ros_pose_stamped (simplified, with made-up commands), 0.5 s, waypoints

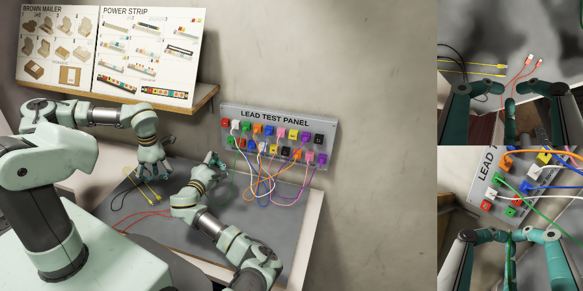R 616 161 172, 98 18 1, 1 -1 -100, 6, tips 0 -11 132, 10 6 132, -9 6 132. L 454 306 141, 0 0 -100, 31 -95 0, 22, tips 0 20 133, 16 -9 132, -16 -10 133. Base. Camera -52 -350 799, 66 50 -56, 57 -82 -6
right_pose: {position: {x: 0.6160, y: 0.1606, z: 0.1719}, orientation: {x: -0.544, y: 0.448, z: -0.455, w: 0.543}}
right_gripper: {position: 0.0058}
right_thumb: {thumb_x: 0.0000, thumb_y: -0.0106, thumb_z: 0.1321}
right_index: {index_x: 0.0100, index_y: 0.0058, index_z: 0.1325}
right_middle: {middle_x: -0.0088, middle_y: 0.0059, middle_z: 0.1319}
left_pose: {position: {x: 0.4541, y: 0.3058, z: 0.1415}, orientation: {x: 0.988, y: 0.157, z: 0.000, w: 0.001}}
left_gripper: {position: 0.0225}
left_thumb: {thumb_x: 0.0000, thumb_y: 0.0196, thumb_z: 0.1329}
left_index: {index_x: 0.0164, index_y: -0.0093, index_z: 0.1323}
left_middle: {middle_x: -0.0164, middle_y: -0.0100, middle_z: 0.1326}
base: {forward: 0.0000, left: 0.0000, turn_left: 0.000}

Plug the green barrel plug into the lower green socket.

right_pose: {position: {x: 0.6829, y: 0.1720, z: 0.1751}, orientation: {x: -0.545, y: 0.450, z: -0.455, w: 0.542}}
right_gripper: {position: 0.0000}
right_thumb: {thumb_x: 0.0000, thumb_y: 0.0044, thumb_z: 0.1211}
right_index: {index_x: -0.0100, index_y: -0.0063, index_z: 0.1135}
right_middle: {middle_x: 0.0092, middle_y: -0.0052, middle_z: 0.1150}
left_pose: {position: {x: 0.4543, y: 0.3055, z: 0.1416}, orientation: {x: 0.988, y: 0.157, z: 0.000, w: 0.001}}
left_thumb: {thumb_x: 0.0000, thumb_y: 0.0197, thumb_z: 0.1329}
left_index: {index_x: 0.0163, index_y: -0.0090, index_z: 0.1323}
left_middle: {middle_x: -0.0163, middle_y: -0.0100, middle_z: 0.1326}
